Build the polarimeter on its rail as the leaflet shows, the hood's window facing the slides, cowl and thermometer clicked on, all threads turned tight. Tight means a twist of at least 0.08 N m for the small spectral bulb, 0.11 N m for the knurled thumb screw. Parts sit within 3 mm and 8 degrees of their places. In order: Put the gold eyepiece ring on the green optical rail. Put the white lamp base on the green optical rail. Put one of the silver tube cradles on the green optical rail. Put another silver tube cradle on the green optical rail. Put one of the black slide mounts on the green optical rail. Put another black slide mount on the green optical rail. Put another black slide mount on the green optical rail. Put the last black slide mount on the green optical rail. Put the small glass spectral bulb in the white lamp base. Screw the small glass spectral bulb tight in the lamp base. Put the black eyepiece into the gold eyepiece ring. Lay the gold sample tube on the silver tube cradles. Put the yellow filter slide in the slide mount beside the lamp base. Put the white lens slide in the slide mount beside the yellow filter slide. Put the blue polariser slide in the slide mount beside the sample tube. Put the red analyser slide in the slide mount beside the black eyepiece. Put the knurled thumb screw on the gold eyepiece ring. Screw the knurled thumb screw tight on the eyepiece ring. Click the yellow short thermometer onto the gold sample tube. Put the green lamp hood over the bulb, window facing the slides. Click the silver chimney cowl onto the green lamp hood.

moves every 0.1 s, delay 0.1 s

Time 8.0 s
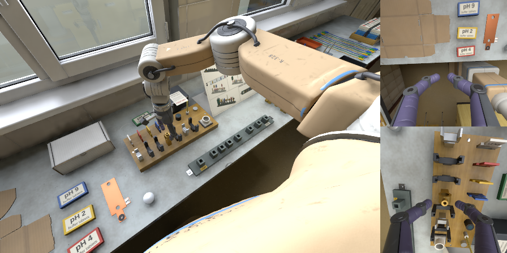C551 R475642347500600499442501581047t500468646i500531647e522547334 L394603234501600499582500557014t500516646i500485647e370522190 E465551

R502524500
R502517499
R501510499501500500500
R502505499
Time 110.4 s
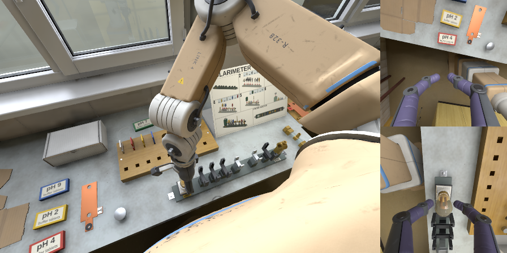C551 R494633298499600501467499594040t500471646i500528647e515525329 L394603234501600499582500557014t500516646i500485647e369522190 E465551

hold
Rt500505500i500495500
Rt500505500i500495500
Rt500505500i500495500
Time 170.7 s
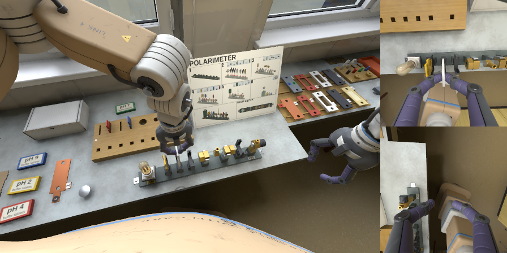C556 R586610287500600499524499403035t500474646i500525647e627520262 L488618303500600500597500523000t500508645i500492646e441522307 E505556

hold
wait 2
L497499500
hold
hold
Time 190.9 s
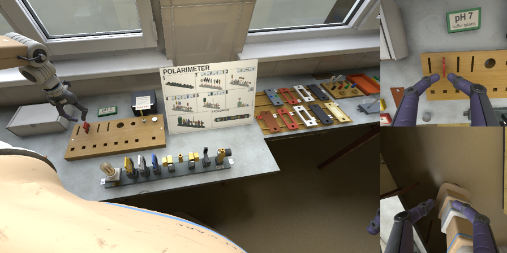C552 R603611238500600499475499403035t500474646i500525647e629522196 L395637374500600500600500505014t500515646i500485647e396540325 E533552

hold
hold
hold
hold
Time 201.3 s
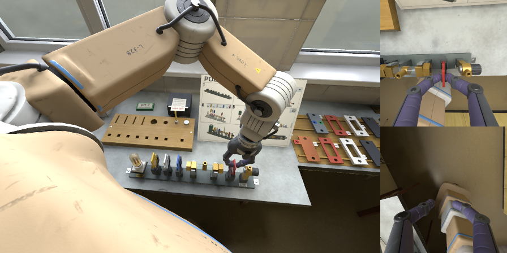C550 R603612223499600499461499408035t500474646i500525647e622522178 L536629311497600501600503491010t500514646i500487646e496531329 E541550

L497476501500497500500t500514500i500485500
L495466503500492500500
L488458509500487500500
L479457517500484500500
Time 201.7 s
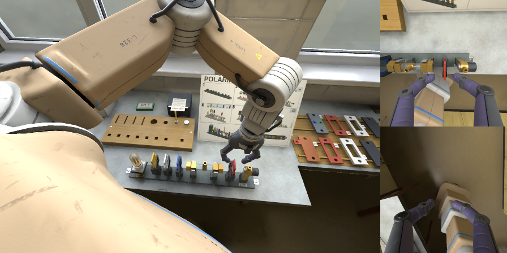C550 R603612223499600499461499408035t500474646i500525647e622522178 L534616313498600501600502502038t500528646i500473647e491523331 E541550

L468466525500483500500e464478518
L461476531500484500500e458477517
L457483535500485500500e455482516
L458488536500485500500e454492516
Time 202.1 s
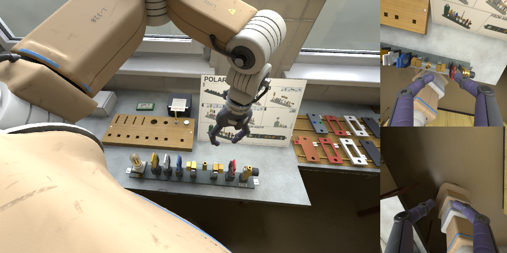C550 R603612223499600499461499408035t500474646i500525647e622522178 L522606324499600500598501522039t500528646i500473647e473514338 E541550

L459490540500485500500e455497514
L462490542500485500500e458499510
L468490545500486500500e466500506
L474491548501487500500e477501503
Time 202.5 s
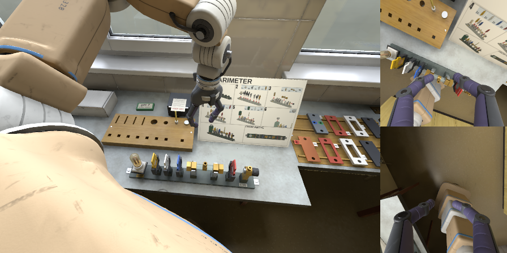C550 R603612222499600499461499408035t500474646i500525647e622522178 L506602341499600500590501543039t500528646i500473647e455513343 E541550

L480496551501486500500e488502502
L483504552501484500500e497507503
L486517547501484500500e504515505
L488530542501484500500e508526508
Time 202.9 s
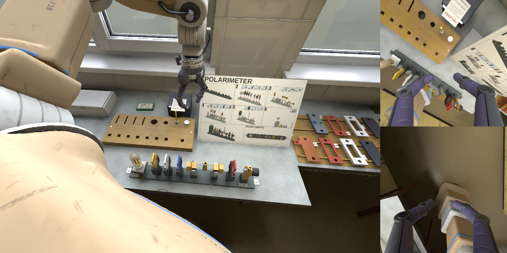C550 R603612222499600499461499408035t500474646i500525647e622522178 L497604365500600499577501564039t500528646i500473647e451516345 E541550

L490541533501487500500
L492548526501490500500
L495553518502492500500
L498555512502493500500e514543504
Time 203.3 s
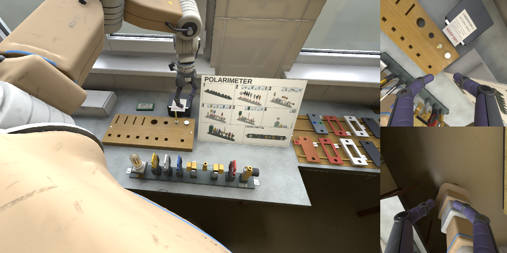C550 R603612222500600499461499408035t500474646i500525647e622522178 L494624377499600499565501576039t500528646i500473647e455530347 E541550

L499554506501494499500e512544501
L499553503501495499500
L500544501501496499500
L500535499
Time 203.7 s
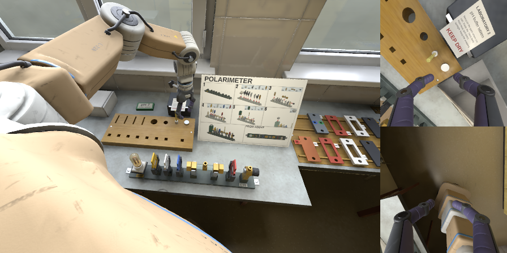C550 R603612222500600499461499408035t500474646i500525647e622522177 L493643379499600499560501580039t500528646i500473647e460545347 E541550

L500523498501499500500
L500515498501499500500
L500506499
hold
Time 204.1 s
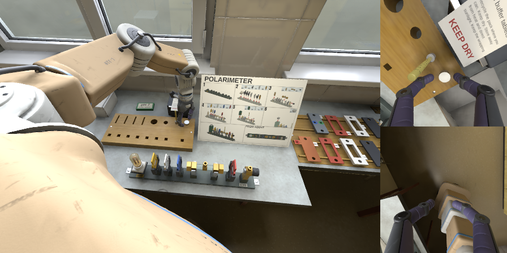C550 R603612222499600499461499408035t500474646i500525647e622522178 L493652379500600500558501581039t500528646i500473647e462551346 E541550

hold
hold
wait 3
L500498497
hold
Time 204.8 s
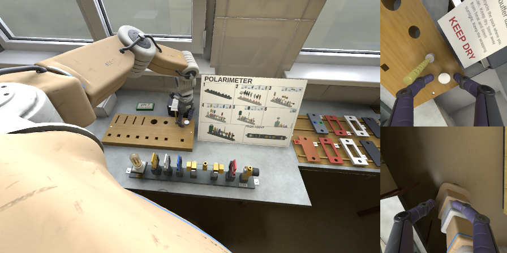C550 R603612222499600499461499408035t500474646i500525647e622522178 L494652379500600500558500581039t500528646i500473647e462551346 E541550

L500498498
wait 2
L500500499t500496500i500505500
L500501499500501499500
L500501499t500496500i500505500
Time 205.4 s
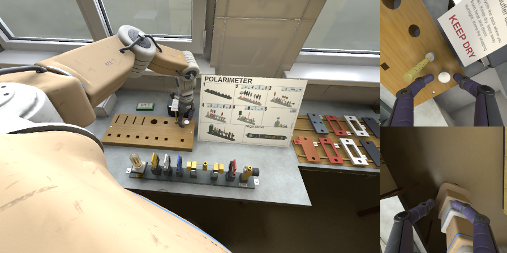C550 R603612222499600499461499408035t500474646i500525647e622522178 L494653379500600500558500581035t500526646i500475647e462551346 E541550

Lt500496500i500505500
Lt500496500i500505500
Lt500496500i500505500
Lt500496500i500505500
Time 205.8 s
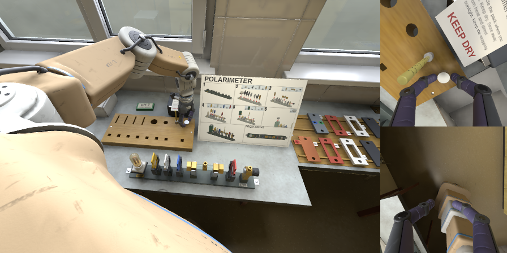C550 R603612222499600499461499408035t500474646i500525647e622522178 L494653379501600500559500581023t500521646i500481647e462551346 E541550

Lt500500501i500501499
Lt500495498i500510496
L499498499t500488495i500519492
L499493499t500484493i500523490
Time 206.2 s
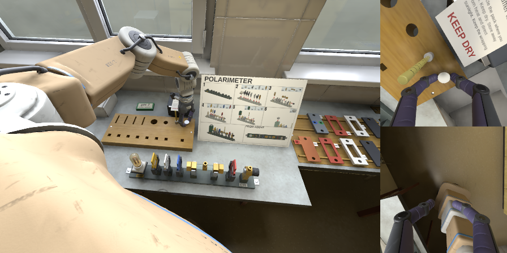C550 R603612222499600499461499408035t500474646i500525647e622522178 L494653379500600500559500581020t500519646i500483646e462551346 E541550

L499487498
L499476498t500485494
L499465497t500490497i500515495
L500453494t500494498i500509497
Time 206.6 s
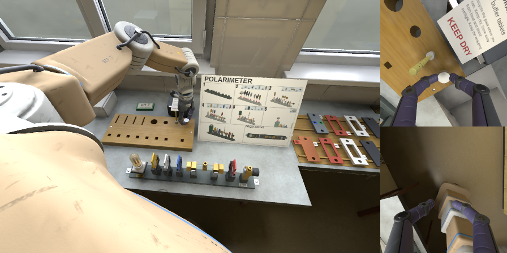C550 R603612222499600499461499408035t500474646i500525647e622522178 L494644379501600500559499581019t500519645i500483646e459545347 E541550

L501447490t500493498i500511497
L502447484t500491497i500514495
L504447477t500489496i500516494
L506454468499500501500t500488496i500518493
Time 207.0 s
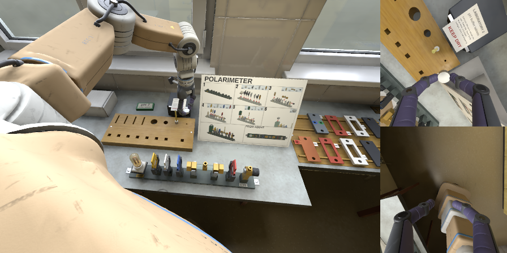C550 R603612222499600499461499408035t500474646i500525647e622522178 L495625375501600501559499581020t500519645i500483646e451532348 E541550

L508461460t500486495i500520492e497472496
L509471451t500485494i500523490e501473495
L511482446e506478495
L512492443e513488496
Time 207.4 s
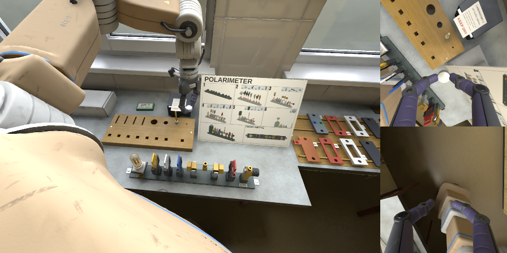C550 R603612222499600499461499408035t500474646i500525647e622522178 L499611357501600501559499581019t500519645i500483646e450522346 E541550

L514499445i500522490
L521503448
L529504451
L537504457
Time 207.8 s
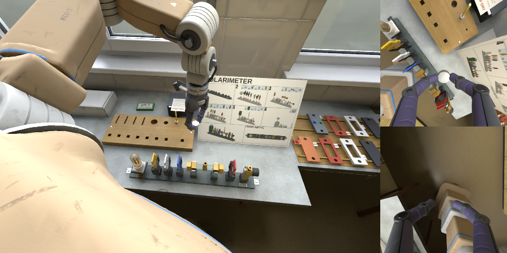C550 R603612222500600499461499408035t500474646i500525647e622522178 L507611336500600501559499581019t500519645i500483646e461521345 E541550

L543504463t500490496i500515494
L547504470t500494498i500509497
L549504474500500500500e552504475
L549503476t500493497i500511496e549503471
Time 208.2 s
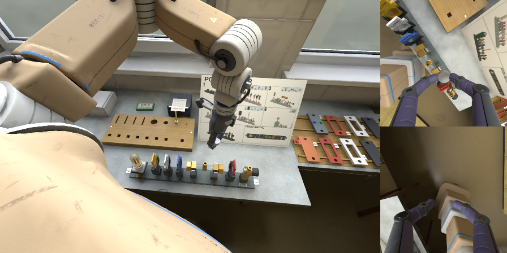C550 R603612222499600499461499408035t500474646i500525647e622522178 L525613321500600500559500581020t500519646i500483646e482523337 E541550

L550504476t500491497i500513495e547507468
L545509479t500489496i500516494e541510468
L537515482t500488495i500518493e535516470
L521519490t500486495i500520492e521516481
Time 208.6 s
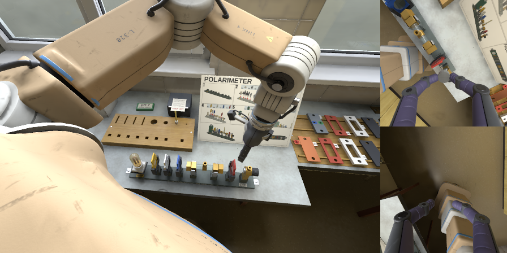C550 R603612223499600499461499408035t500474646i500525647e622522178 L546617312499600500559501581019t500519645i500483646e500527324 E541550

L508520496t500485494i500522490e510516492
L501516500
L498512500t500490496i500515494
Lt500494498i500509497
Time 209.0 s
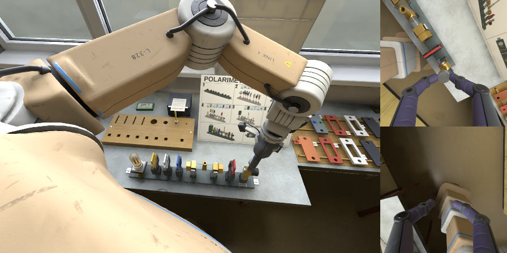C550 R602612223500600499461499408035t500474646i500525647e622522178 L550625310499600500559500581019t500518645i500483646e503532321 E541550

L498501500
hold
hold
hold
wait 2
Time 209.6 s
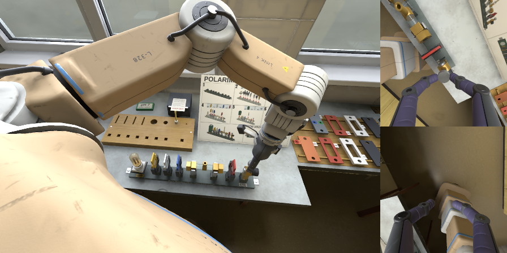C550 R603612223499600499461499408035t500474646i500525647e622522178 L550626310500600500559500581020t500519645i500483646e502532321 E541550

L497499501
hold
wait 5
L499500499499500500500
L500502499
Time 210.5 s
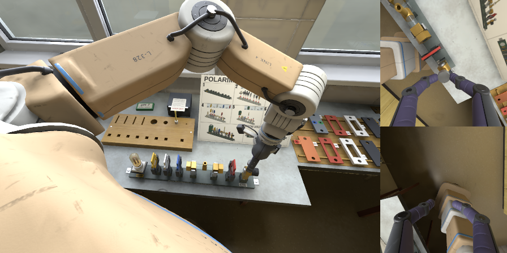C550 R603612223499600499461499408035t500474646i500525647e622522178 L550626310500600500559501581020t500519645i500483646e502532322 E541550

L500505499
L499506499
L498506499
L498504499
